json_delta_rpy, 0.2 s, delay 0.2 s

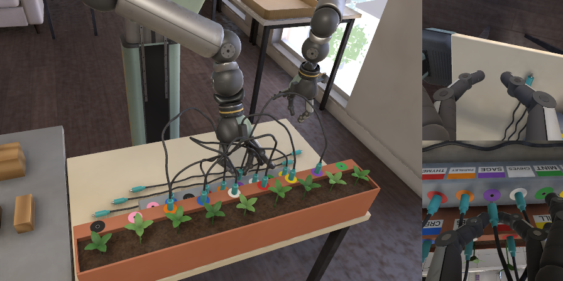R 641 48 107, 45 5 -89, -6 100 2, 7, tips 0 -12 144, 23 78 145, 0 13 145, -23 84 143. L 440 356 83, -1 1 -100, 100 10 -1, 22, tips 0 21 145, 23 -103 129, 0 -19 146, -23 -102 129. Base. Camera 1162 -278 711, -70 32 -64, 36 93 7

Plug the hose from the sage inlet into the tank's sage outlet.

{"right": {"position": {"x": 1.6, "y": -1.1, "z": -4.9}, "rotation": {"roll": 1.7, "pitch": -0.5, "yaw": -0.1}, "grip": 0.00}}
